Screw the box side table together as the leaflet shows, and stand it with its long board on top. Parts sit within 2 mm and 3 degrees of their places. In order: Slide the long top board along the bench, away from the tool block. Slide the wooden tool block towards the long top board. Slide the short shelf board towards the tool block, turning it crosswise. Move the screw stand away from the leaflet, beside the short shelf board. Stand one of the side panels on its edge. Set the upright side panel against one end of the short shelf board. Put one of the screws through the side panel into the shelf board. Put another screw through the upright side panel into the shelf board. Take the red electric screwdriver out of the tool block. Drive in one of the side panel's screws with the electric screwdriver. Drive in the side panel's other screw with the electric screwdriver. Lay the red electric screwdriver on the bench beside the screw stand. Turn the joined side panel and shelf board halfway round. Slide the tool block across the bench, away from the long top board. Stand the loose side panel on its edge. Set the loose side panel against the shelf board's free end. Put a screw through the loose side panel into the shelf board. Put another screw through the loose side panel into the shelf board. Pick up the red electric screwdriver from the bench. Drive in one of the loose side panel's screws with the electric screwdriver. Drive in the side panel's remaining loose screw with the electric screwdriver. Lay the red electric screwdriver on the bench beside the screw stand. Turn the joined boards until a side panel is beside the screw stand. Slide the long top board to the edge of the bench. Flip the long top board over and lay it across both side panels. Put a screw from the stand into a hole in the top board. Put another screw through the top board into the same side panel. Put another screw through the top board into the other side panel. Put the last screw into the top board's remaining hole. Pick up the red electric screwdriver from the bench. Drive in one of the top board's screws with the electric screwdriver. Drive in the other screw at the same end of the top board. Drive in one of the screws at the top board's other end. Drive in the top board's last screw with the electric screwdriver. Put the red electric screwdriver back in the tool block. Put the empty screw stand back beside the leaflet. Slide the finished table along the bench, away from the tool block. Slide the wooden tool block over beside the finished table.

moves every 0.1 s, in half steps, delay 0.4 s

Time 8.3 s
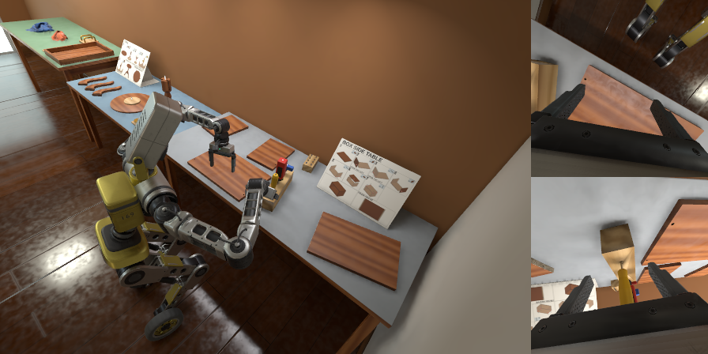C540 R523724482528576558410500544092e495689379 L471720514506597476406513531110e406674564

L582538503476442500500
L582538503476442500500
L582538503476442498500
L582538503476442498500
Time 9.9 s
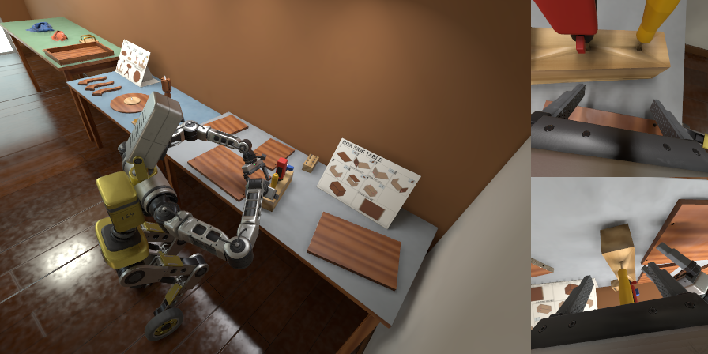C540 R523724482528576558410500544092e495689379 L516742515543581461434500425110e422692554

L494536503
L489522507
L494510505
hold
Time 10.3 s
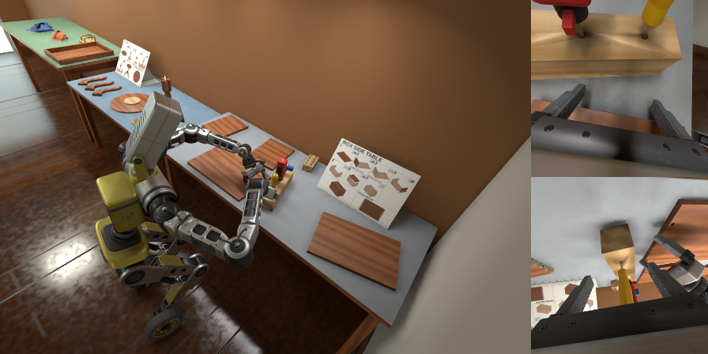C540 R523724482528576558410500544092e495689379 L516751515543581461433500425110e422697554

L500500500
hold
L498500502
L491500513
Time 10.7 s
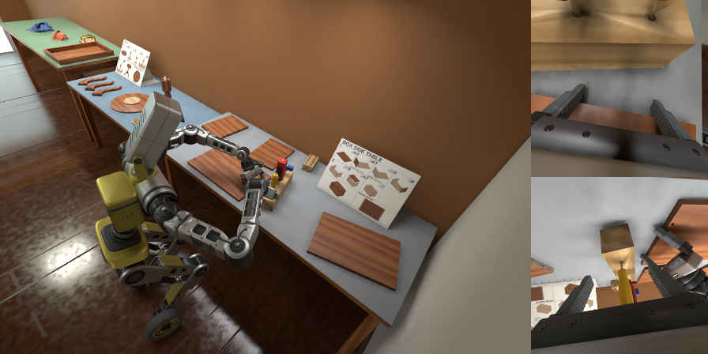C540 R523724482528576558410500544092e495689379 L514754516543581461434500425110e421698555

L482500527e480490520
L465502541
L452502548
L444502550
L444502550
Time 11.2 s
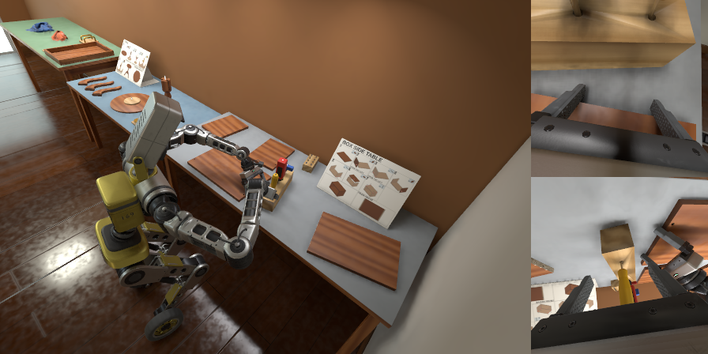C540 R523724481528576558410500544092e495689379 L513754517544581461434500425110e420697557

L444502550
L442502549
L442504547
L442504547
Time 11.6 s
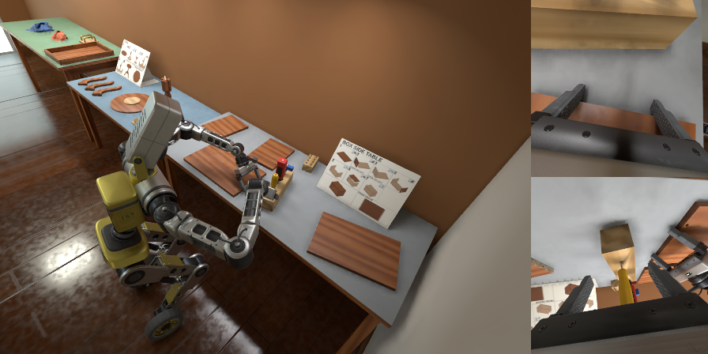C540 R523724482528576558410500544092e495689379 L504754526544581461434500425110e409696566

L442504549
L442504549
L442504547
L442504547
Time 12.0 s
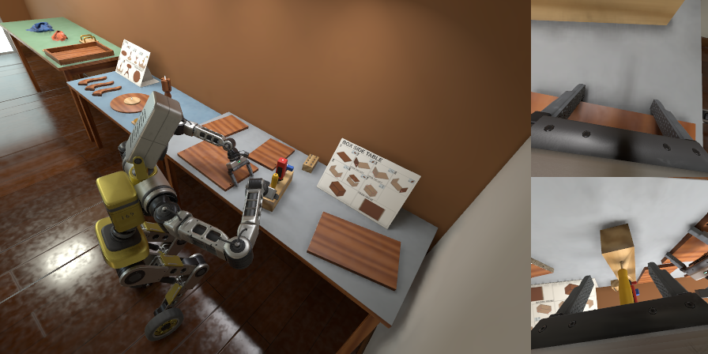C540 R523724482528576558410500544092e495689379 L492754536544581461433500425110e397696573

L442504549
L442504549e443498513
L442504549e443496511
L442504547
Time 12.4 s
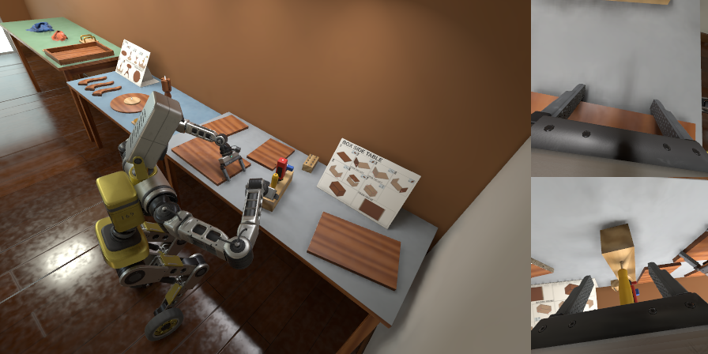C540 R523724482528576558410500544092e495689379 L481754545544581461433500426110e385696578

L446504546
L450504542
L461504533
L472504524
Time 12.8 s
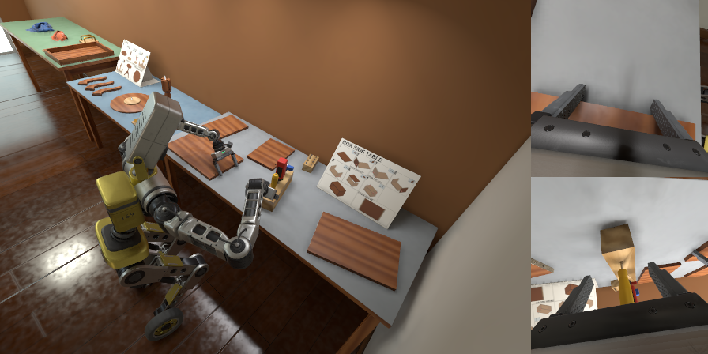C540 R523724481528576558410500544092e495689379 L469754555544581461433500426110e373696580

L485504513
hold
hold
R500540502 L504490496
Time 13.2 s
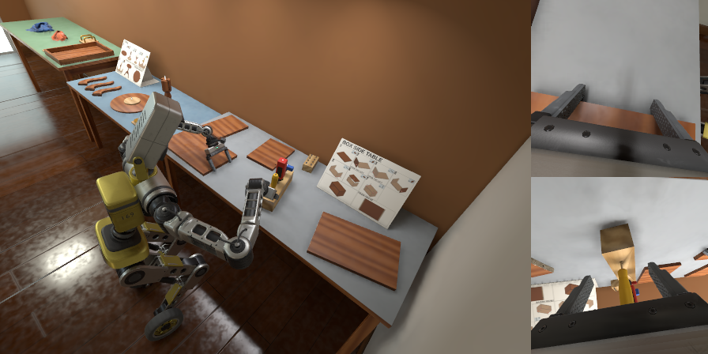C540 R523724482528576558410500544092e495689379 L461754562544581461433500426110e365697580

R498574504 L511474491
R498558502 L509452491
R498518500 L492442501
R500500500 L462446521
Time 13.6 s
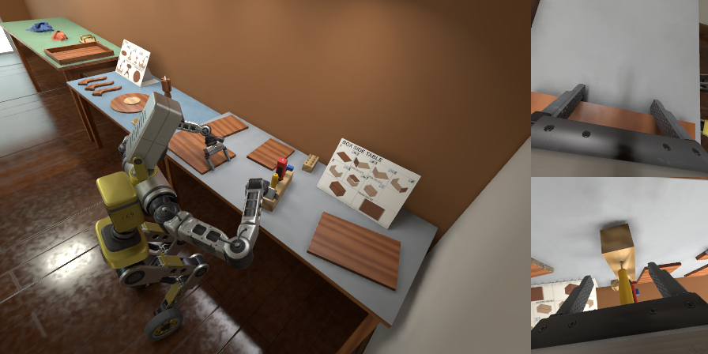C540 R523724482528576558410500544092e495689379 L460754563544581461433500426110e365697580

L435456535
L422462544
L420462544
L420462544
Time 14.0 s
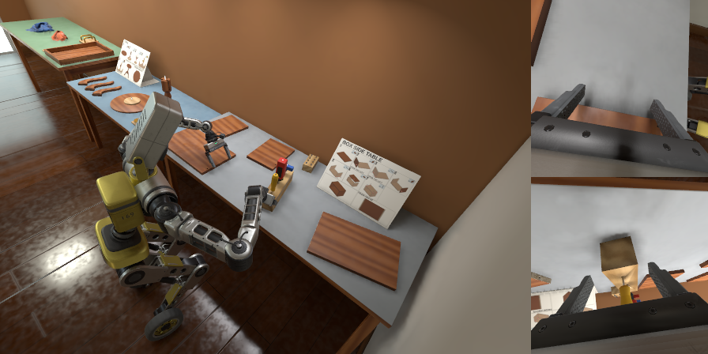C540 R522734482528576558410500544092e495692379 L459744563543581461434500425110e362693580

L420462544
L420462544
L424464542
L454476526
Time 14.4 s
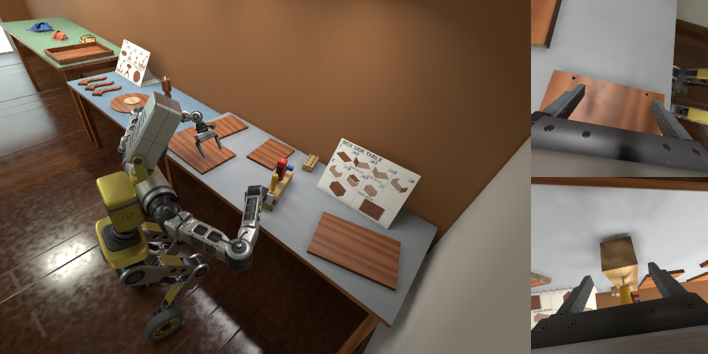C540 R522734482528576558410500544092e495692379 L443735572544581462434500425110e347693578

L485492509
L500502500
L500502500
hold
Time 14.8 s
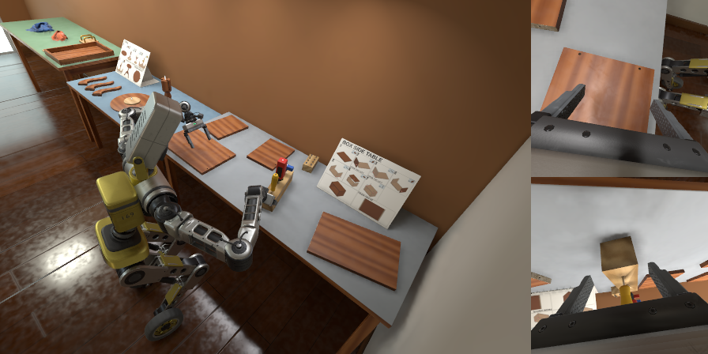C540 R522734482528576558410500544092e495692379 L427727581544581462434500425110e337693575

hold
R507520517
R514540531
R517552538
R517548536500500500497
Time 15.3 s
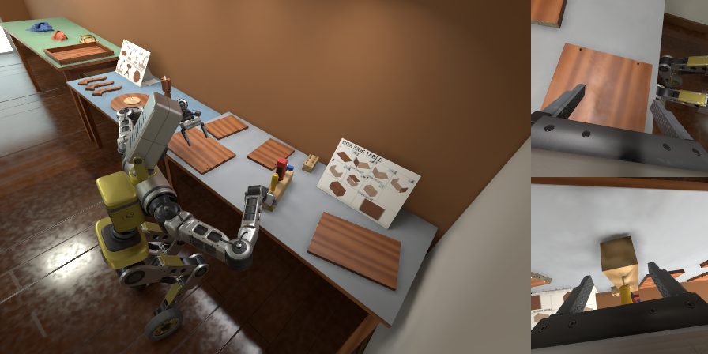C540 R522734482528576558410500544092e495692379 L426727581543581461434500425110e337693575

R517546536
R515542533
R510526521
R503508506
